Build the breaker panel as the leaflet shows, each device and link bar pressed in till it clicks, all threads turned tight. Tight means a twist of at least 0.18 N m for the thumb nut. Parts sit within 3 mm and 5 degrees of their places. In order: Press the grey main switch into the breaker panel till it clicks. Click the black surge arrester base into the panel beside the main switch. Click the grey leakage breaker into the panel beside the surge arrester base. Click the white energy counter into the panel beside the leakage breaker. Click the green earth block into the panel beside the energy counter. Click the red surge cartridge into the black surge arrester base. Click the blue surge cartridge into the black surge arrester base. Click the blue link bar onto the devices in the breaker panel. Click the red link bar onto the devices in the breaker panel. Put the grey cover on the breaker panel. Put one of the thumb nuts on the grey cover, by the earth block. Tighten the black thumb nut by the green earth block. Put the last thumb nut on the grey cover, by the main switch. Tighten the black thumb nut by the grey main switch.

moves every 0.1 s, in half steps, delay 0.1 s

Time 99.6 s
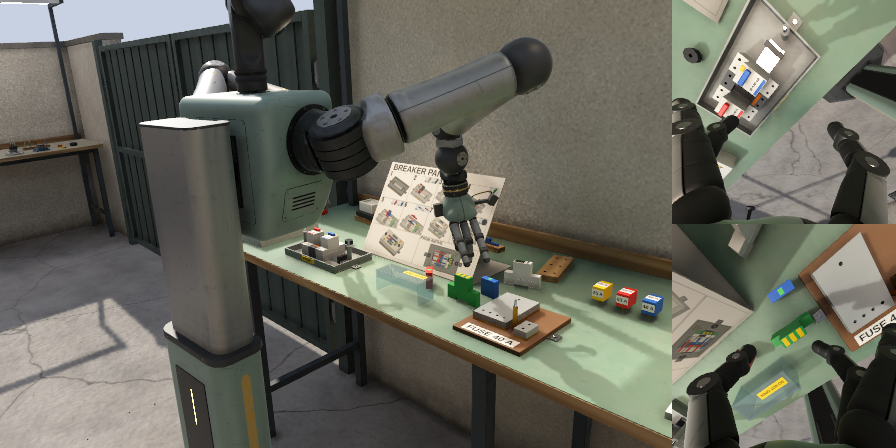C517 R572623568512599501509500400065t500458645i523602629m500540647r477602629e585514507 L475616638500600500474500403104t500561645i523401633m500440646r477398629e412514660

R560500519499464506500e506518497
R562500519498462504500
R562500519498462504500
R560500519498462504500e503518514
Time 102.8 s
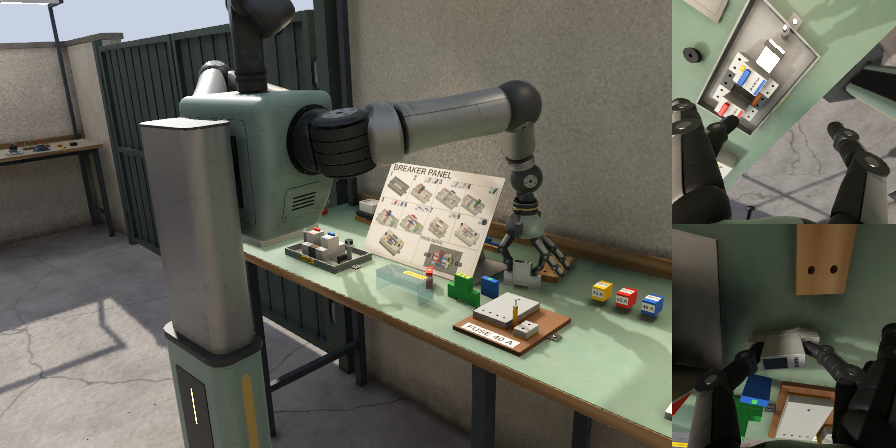C517 R613641581500600500583500444042t500469645i523602629m500528646r477599632e586533520 L475616638500600500474500403104t500561645i523401633m500440646r477398629e412514660

Rt500534485i500494505m500453473r500495504
Ri500494505m500454474r500494504
Rt500535484i500494505m500451472r500494504
Rt500535485i500493505r500494504
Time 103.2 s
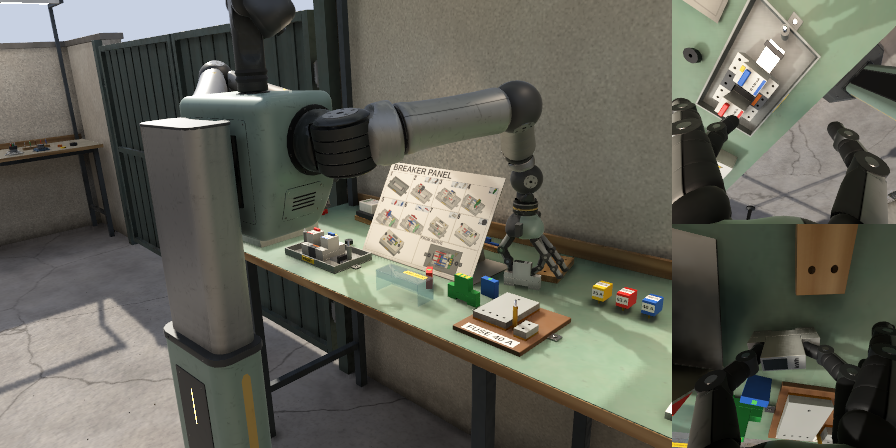C517 R613641581500600500583500444038t500471644i523596635m500526645r477593637e586533520 L475616638500600500474500403104t500561645i523401633m500440646r477398629e412514660

Rr500493504
Ri500495504r500493504
Ri500495503r500494503
Ri500495503r500494503
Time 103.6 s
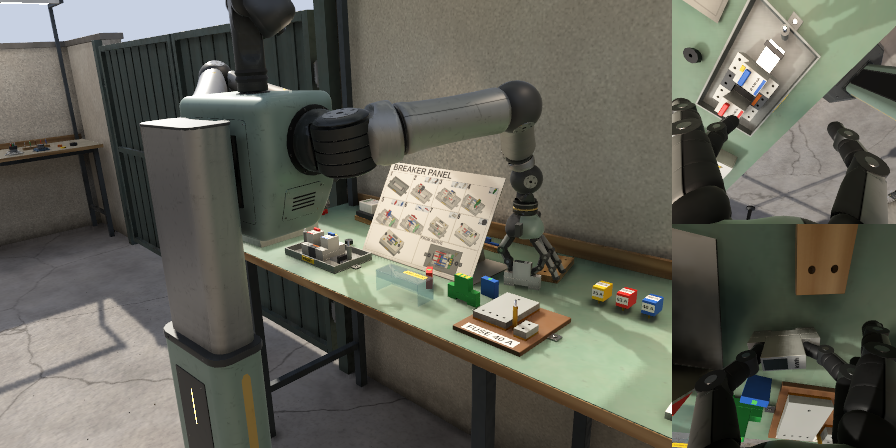C517 R613641581500600500583500444038t500471644i523590639m500527645r477586641e586533520 L475616638500600500474500403104t500561645i523401633m500440646r477398629e412514660

Ri500497502r500494503
Ri500497502r500495503
hold
Ri500499500r500498501
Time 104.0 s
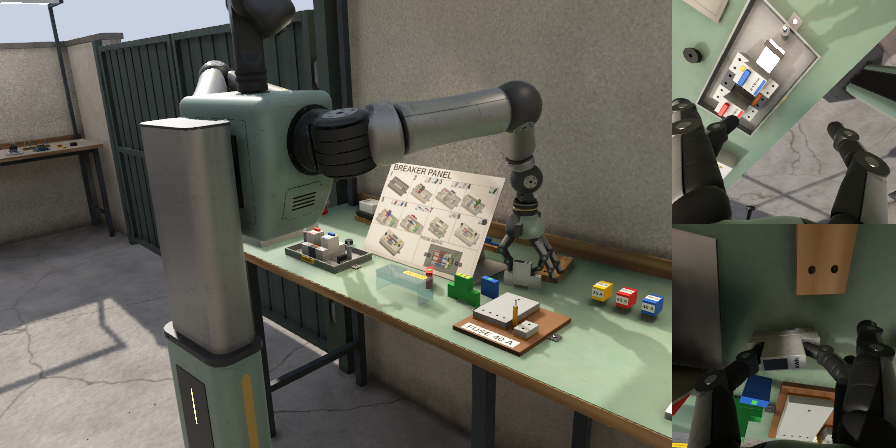C517 R613641581500600500583500444038t500471644i523586642m500527645r477580644e586533520 L475616638500600500474500403104t500561645i523401633m500440646r477398629e412514660

hold
hold
R498472498i500497501
R498446498
R498420496i500495502
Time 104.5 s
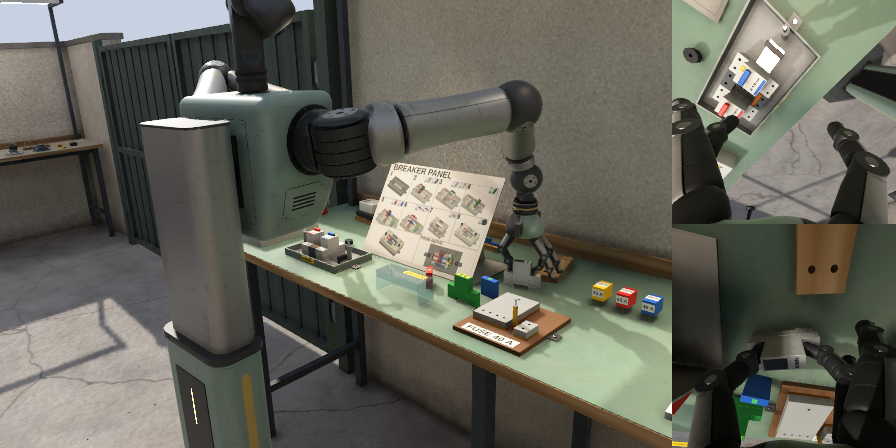C517 R613640581500600500583500444038t500471644i523584642m500527645r477578645e586532520 L476616638500600500474500403104t500561645i523401633m500440646r477398629e412514660

R493410491i500495502
R482410477
R466424459
R455442442
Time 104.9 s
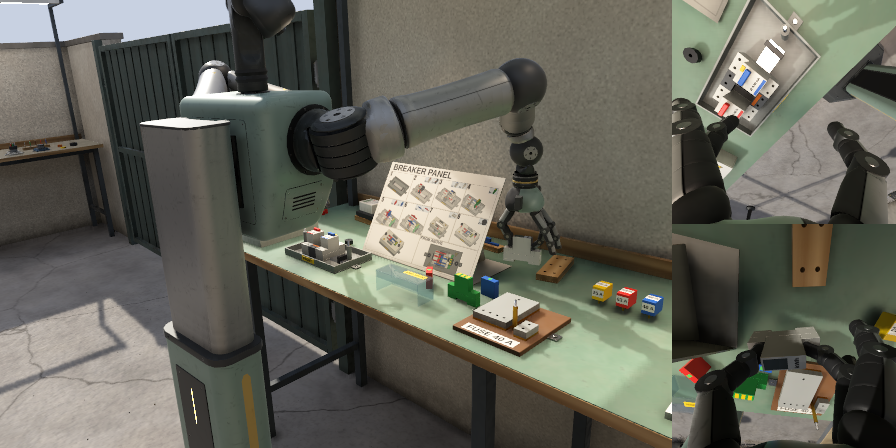C517 R611622579500600501583500444038t500471644i523578645m500527645r477578645e586522514 L475616638500600500474500403104t500561645i523401633m500440646r477398629e412514660

R448460430
R445472426
R448478436
R462484453
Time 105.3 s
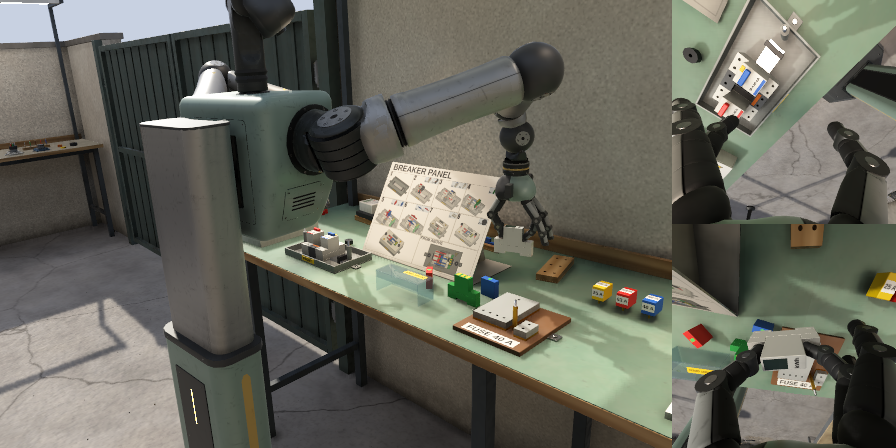C517 R601612565501600501583500444038t500471644i523578645m500527645r477578645e586516496 L475616638500600500474500403104t500561645i523401633m500440646r477398629e412514660

R475490470
R487494485
hold
hold
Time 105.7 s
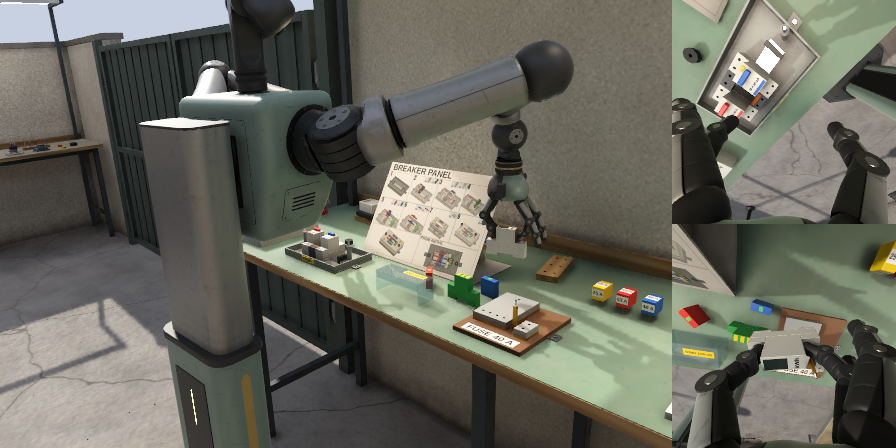C517 R595610558500600501583500444038t500471644i523578645m500527645r477578645e586516488 L475616638500600500474500403104t500561645i523401633m500440646r477398629e412514660

hold
B500501500
B501508500
B501520500
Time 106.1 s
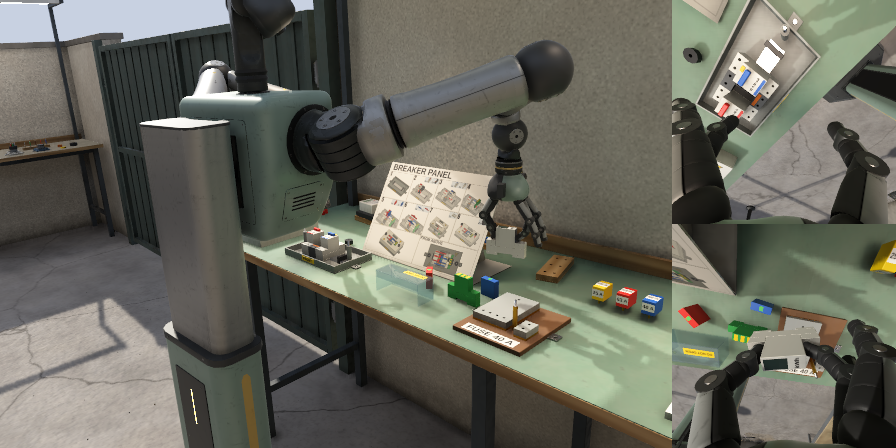C517 R595610558500600500583500444038t500471644i523578645m500527645r477578645e586516488 L476616638500600500474500403104t500561645i523401633m500440646r477398629e412514660

B502534499
B503547499
B504555499
B504560500
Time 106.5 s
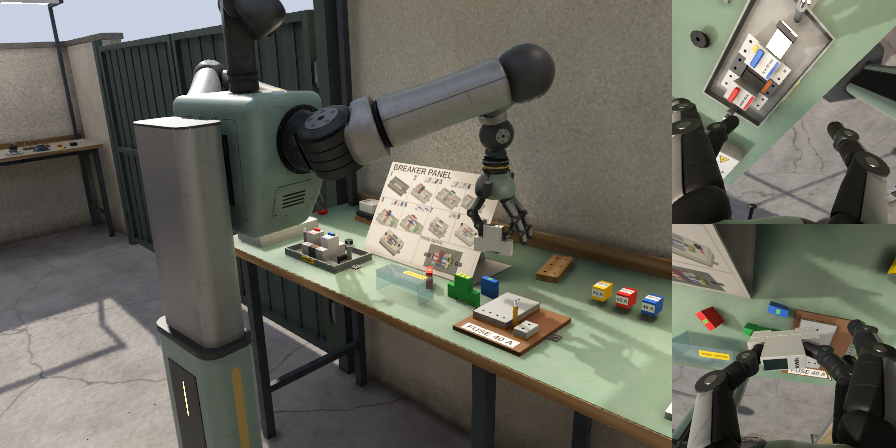C517 R589610565500600501583501444038t500471644i523578645m500527645r477578645e577516498 L470616644499600500474500403104t500561645i523401633m500440646r477398629e403515670

B504559499
B504555499
B504548499
R501500492 B503538500
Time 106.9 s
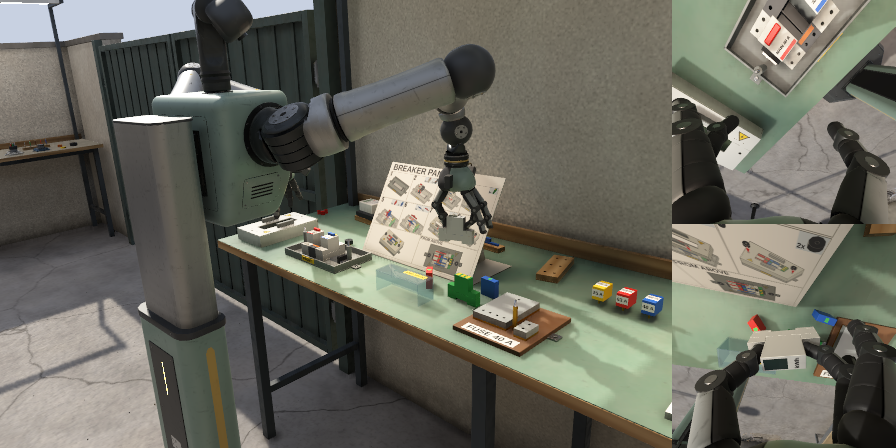C517 R570610588500600500583500444038t500471644i523578645m500527645r477578645e561516517 L450616668500600500474500403104t500561645i523401633m500440646r477398629e388514690

B501525500
B500511500
hold
hold
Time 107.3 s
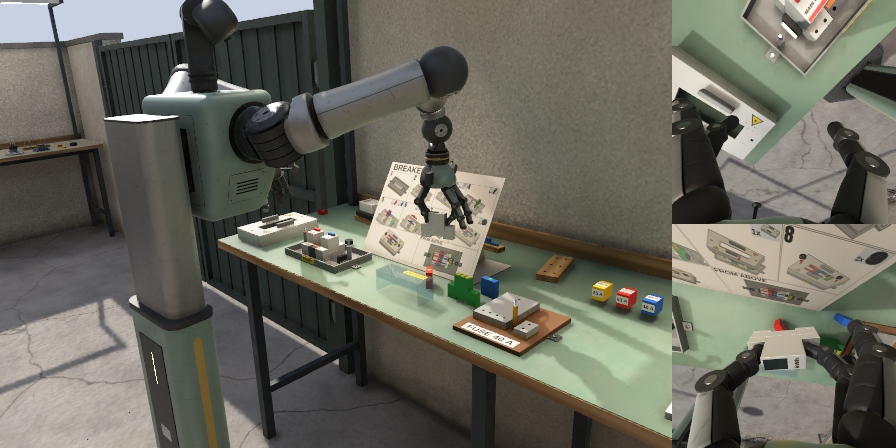C517 R562610597500600500583500444038t500471644i523578645m500527645r477578645e553516525 L442617677500600499474499403104t500561645i523401633m500440646r477398629e380514699

hold
hold
hold
hold
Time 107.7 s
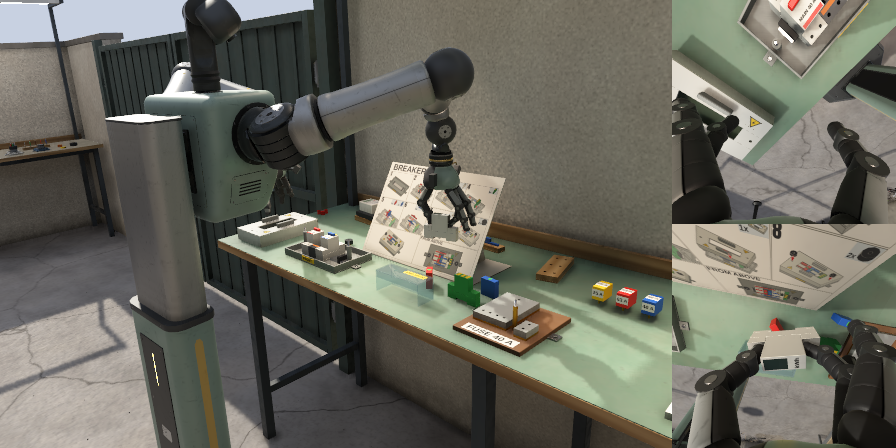C517 R563610595500600501582500443038t500471644i523578645m500527645r477578645e553516525 L444616675500600500474500403104t500561645i523401633m500440646r477398629e380514699

hold
hold
hold
R485500507500510500500
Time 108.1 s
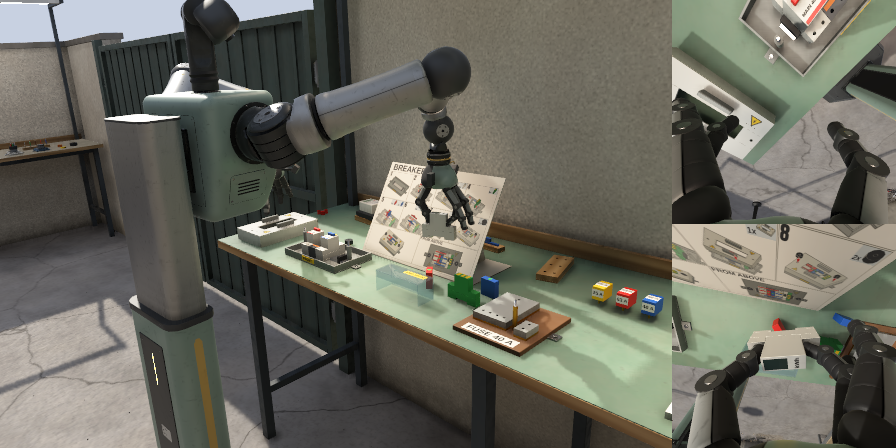C517 R562610596500600500583500444038t500471644i523578645m500527645r477578645e553516526 L443616676500600500474500403104t500561645i523401633m500440646r477398629e380514699

R468500521500520500500
R454502530500528500500
R447502537500534500500
R443504539500538500500
